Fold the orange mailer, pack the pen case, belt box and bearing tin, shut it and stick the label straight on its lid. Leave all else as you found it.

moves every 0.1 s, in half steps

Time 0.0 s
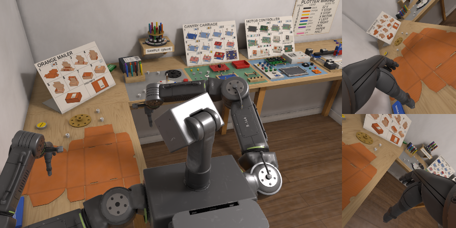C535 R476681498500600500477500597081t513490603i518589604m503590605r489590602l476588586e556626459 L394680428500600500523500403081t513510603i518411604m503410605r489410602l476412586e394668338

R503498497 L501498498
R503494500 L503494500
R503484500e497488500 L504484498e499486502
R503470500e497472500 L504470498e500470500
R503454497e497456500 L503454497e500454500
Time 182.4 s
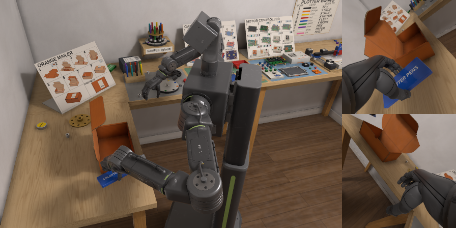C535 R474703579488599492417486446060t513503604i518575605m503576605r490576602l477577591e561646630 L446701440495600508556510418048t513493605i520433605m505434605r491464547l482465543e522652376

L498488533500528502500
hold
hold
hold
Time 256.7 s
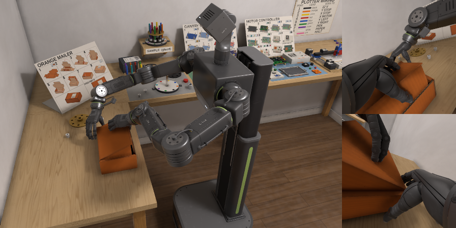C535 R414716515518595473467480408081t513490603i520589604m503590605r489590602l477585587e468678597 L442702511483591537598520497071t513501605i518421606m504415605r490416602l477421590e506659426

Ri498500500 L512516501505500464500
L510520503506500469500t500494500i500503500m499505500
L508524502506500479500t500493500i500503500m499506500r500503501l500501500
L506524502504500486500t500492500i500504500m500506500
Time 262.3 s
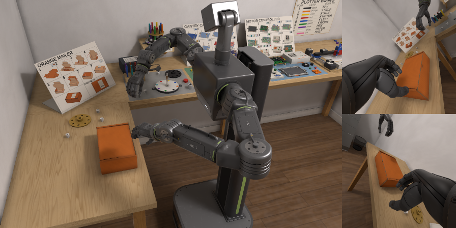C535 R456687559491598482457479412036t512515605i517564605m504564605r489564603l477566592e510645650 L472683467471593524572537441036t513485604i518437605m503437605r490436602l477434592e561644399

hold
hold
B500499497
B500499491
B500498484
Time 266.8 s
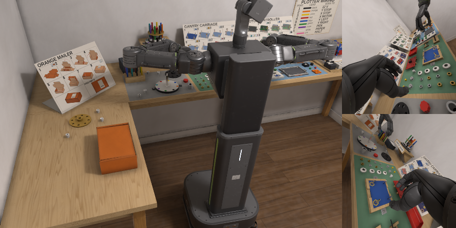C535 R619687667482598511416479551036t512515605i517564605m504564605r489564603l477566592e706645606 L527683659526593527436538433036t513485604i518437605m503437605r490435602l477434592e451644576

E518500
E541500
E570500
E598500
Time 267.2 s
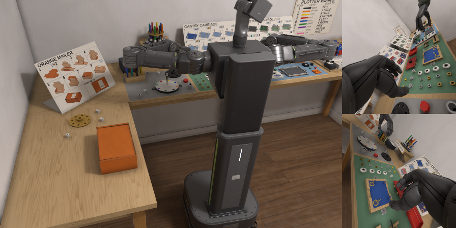C535 R619687667482598511416479551036t512515605i517564605m504564605r489564603l477566592e706645607 L527683659526593527436538433036t513485604i518437605m503437605r490436602l477434592e451644576

E624500
E646500
E663500
E674500
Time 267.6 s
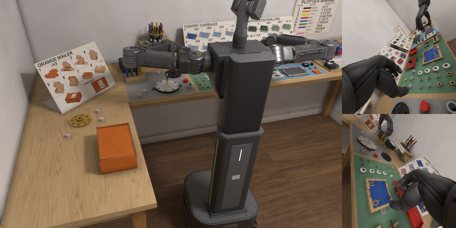C535 R619687667482598511416479551036t512515605i517564605m504564605r489564603l477566592e706645607 L527683659526593527436538433036t513485604i518437605m503437605r490436602l477434592e451644576

E679500
E678500
E671500
E658500
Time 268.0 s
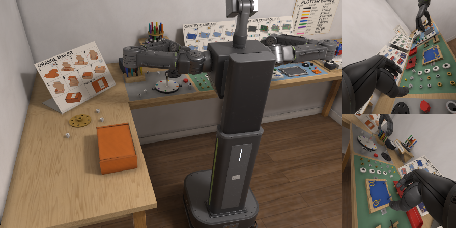C535 R619687667482598511416479551036t512515605i517564605m504564605r489564603l477566592e706645607 L527683659526593527436538433036t513485604i518437605m503437605r490436602l477434592e451644576

E640500
E616500
E589500
E559500
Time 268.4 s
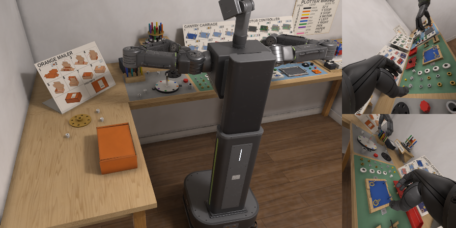C535 R619687667482598511416479551036t512515605i517564605m504564605r489564603l477566592e706645606 L527683659526593527436538433036t513485604i518437605m503437605r490436602l477434592e451644576

hold
hold
hold
hold
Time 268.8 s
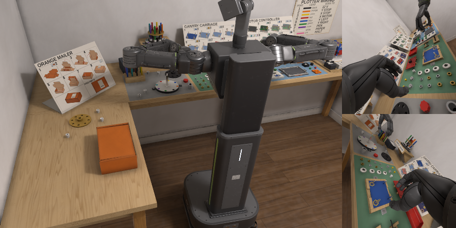C535 R619687667482598511416479551036t512515605i517564605m504564605r489564603l477566592e706645607 L527683659526593527436538433036t513485604i518437605m503437605r490436602l477434592e451644576

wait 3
Lt500501500i500498500
Lt500506501i500492501m500496501r500505498l500501500
Lt500515501i501486501m501487501r500519489l502514497
Lt500520500i502479500m501479501r501528472l505530484
Lt500520498i502482498m502478499r502525461l505530469
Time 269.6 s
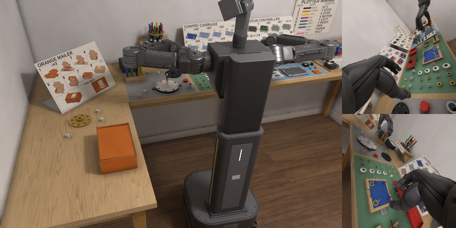C535 R619687667482598511416479551036t512515605i517564605m504564605r489564603l477566592e706645607 L527683659526593527436538433062t512498605i519422607m504425606r490454591l478449588e451644576

Lr502511467l504518465
Lm501493499r501503481l501505474
hold
Lr500500497
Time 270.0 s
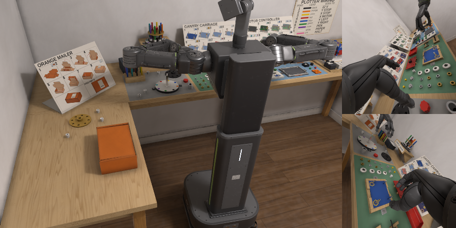C535 R619687667482598511416479551036t512515605i517564605m504564605r489564603l477566592e706645607 L527683659526593527436538433081t512510603i520413605m505410605r492466557l482467552e451644576

Lr500500498
Ll500500499
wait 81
L469498514506484497500t500493501i500502500m500503500
L437496529510470496500t500488501i500508500m500508500
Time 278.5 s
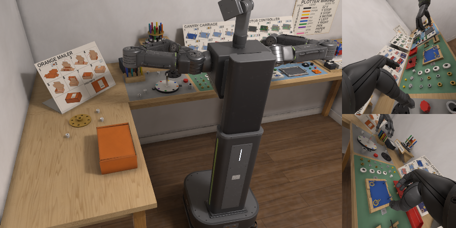C535 R619687667482598511416479551036t512515605i517564605m504564605r489564603l477566592e706645607 L526683660526592528437538433081t512509603i520413605m505411605r492466556l482467550e451644576

L411496542514458495500t500484501i500511500m500512500
L404496543516456494500t500487500m500512500
L403496544516454494500t500487500i500509499m500512500
L404496546516454494500t500487500i500512500m500512500
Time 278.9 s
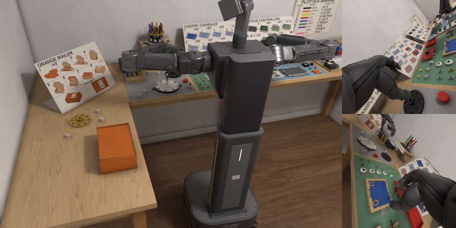C535 R619687667482598511416479551036t512515605i517564605m504564605r489564603l477566592e706645606 L510683668520589542457546423055t512492604i520425605m505425605r492466556l482467550e451646569

L405494547516454494500t500491500i500513500m500512500
L405494547516454494500t500494500i500507500m500511500
L404494546517454495500i500505500m500505500
L404494546517454495500t500501500i500501500m500500499
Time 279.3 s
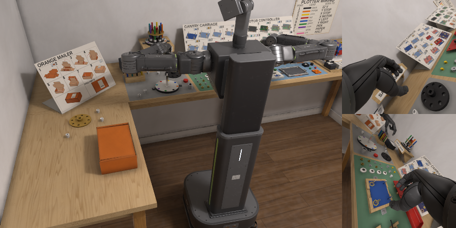C535 R619687667482598511416479551036t512515605i517564605m504564605r489564603l477566592e706645607 L493682677511584553480554418033t512483604i520437605m505438605r492466556l482467550e451648568

L405494547519452494500t501494499i500504500m500502499r500500499l500500499
L408494547517452492500t500499500i500502500m500502500r500499500l501500500
L408494547517452492500t500494499i500503500m500503500l500500499
L407494549517454495500t500502500i501500500m500500501r500500501l500500501
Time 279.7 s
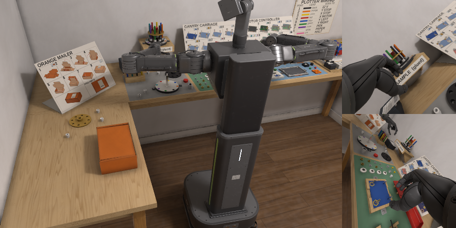C535 R619687667482598511416479551036t512515605i517564605m504564605r489564603l477566592e706645607 L477682685498578562505562422028t513480604i520440605m505439605r492466555l482467550e451649570

L407494549517454495500i500499500
L407494549517454495500i500499500e504510547
L408496547516452494500e507506556
L409496549516452494500m500501500
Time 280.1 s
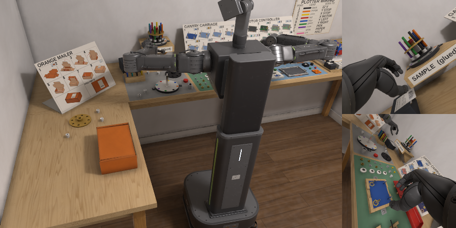C535 R619687667482598511416479551036t512515605i517564605m504564605r489564603l477566592e706645606 L460681694484572567527569432030t513482604i520440605m505439605r492466556l482467551e452651578

L412500549516452494500l500500499
L419508548517454492500
L445538541519458491500
L474568534520464490500
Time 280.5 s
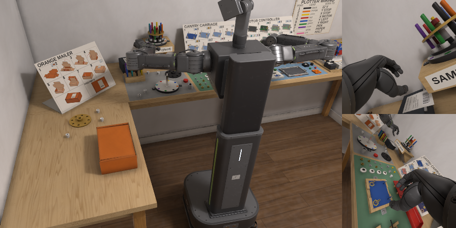C535 R619687667482598511416479551036t512515605i517564605m504564605r489564603l477566592e706645606 L446682702469567567546573449030t513482604i520439605m505440605r492466556l482467550e454654588

L499588525519468488500
L513588521518472490500
L513560512513480494500
L510532505
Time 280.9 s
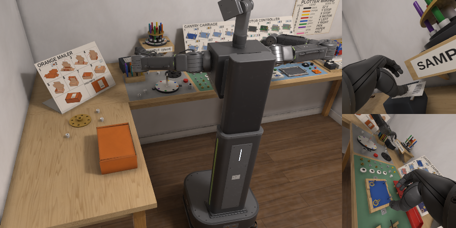C535 R619687667482598511416480551036t512515605i517564605m504564605r489564603l477566592e706645606 L446697707462562568558574465030t513482604i520440605m505440605r492466556l482467550e459663598

hold
hold
hold
hold
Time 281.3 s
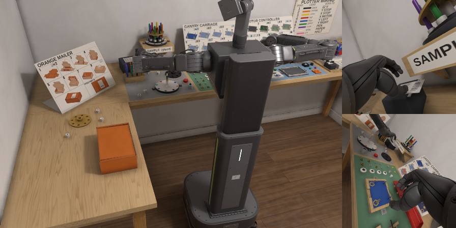C535 R619687667482598511416479551036t512515605i517564605m504564605r489564603l477566592e706645606 L446698707461562568558574467030t513482604i520440605m505440605r492466556l482467550e460664599

hold
L500498500
L501498504
Le504496510
hold
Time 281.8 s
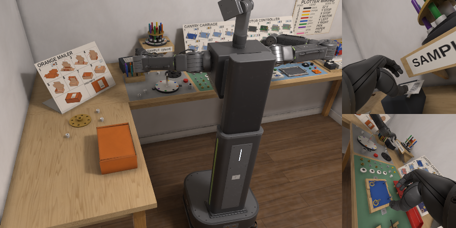C535 R619687667482598511416479551036t512515605i517564605m504564605r489564603l477566592e706645606 L446698708461562568558574467030t513482604i520440605m505440605r492466556l482467550e460664600

L501498499
hold
hold
L508516506504494496500
L515532514512488492500
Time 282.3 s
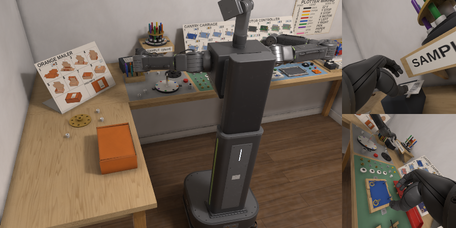C535 R619687667482598511416479551036t512515605i517564605m504564605r489564603l477566592e706645606 L446698708460561568559574467030t513482604i520440605m505440605r492466556l482467550e460664601

L516544518518488490500
L509542519522492491500
L501538516523496496500
L494530514523500501500
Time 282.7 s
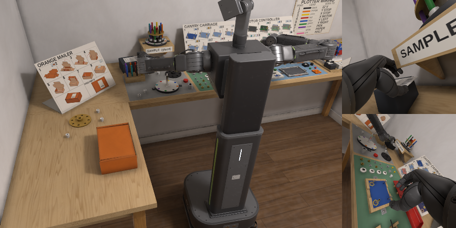C535 R619687667482598511416479551036t512515605i517564605m504564605r489564603l477566592e706645606 L448706712460556573564574479030t513482604i520440605m505440605r492466556l482467550e465670606

L488522513518506508500
L485516516515508514500
L482508516512510519500
L484504515509510522500
